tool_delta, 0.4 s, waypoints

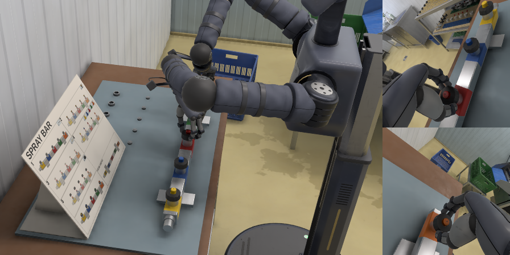R 81 956 1628, 0 100 0, 21 0 98, 35, tips 16 20 124, 24 70 125, 6 70 126, -10 43 56, -22 42 51. L 42 956 1343, 0 100 0, -67 0 74, 35, tips 16 -20 124, 24 -69 125, 6 -70 125, -10 -43 56, -22 -41 51. Camera 1063, 3 57 82, 100 -5 0

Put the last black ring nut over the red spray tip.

R499501500500500490509t500495500i501505500m500505501r500500500l500500500 L500500501499501490508t500505500i500496500m500497500r500500500l501501500
